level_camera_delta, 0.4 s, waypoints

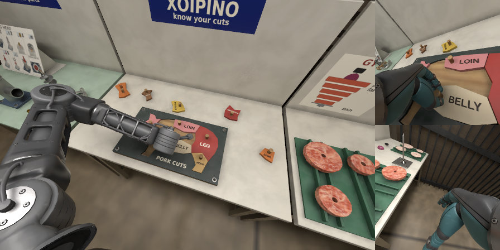R 420 396 -194, 1 98 20, 85 9 -52, 96, tips 15 -12 123, 21 106 124, 4 106 125, -13 107 122. L -84 601 327, 6 100 0, 40 -2 -92, 13, tips 14 -32 125, 24 -59 126, 6 -61 125, -10 -43 56. Base. Head 43 55. Camera 643, 0 82 58, 100 0 0

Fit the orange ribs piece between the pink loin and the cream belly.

R500500500 L480450520500500500533t501516500i499481500m500484500r500503509 B500500500
